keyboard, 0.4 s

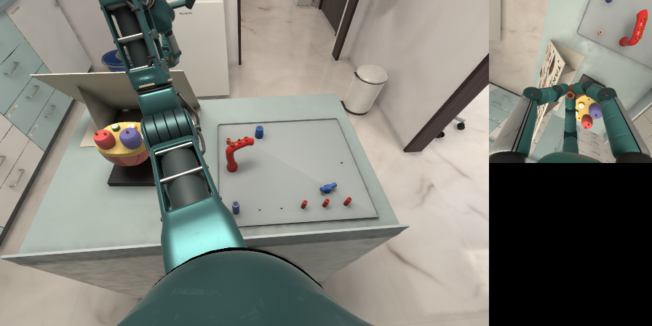R -198 328 555, -1 98 19, -6 19 -98, 8, tips 0 -11 151, 11 6 152, -11 7 152. Base. Head -5 54. Camera 1506, 0 81 58, 100 0 0

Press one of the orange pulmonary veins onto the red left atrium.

> a86 f2 s63 k1 q9 j1 z12
